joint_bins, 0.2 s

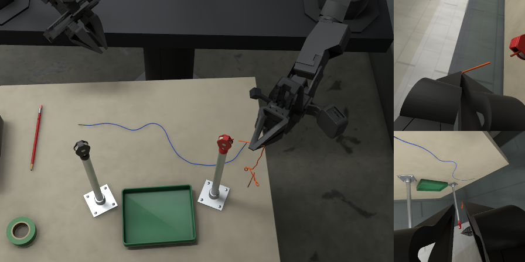R joints 51 -10 138 1 -10 -4, 327 -144 183, 56 68 -48, -79 61 -5, 14. L joints 25 23 83 158 22 -72, 644 161 352, 83 -55 9, 11 -1 -99, 0. Camera 1031 22 1178, -45 4 -89, 1 100 4

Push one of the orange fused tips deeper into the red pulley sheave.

128 128 128 128 128 128 53 128 128 128 128 128 128 0
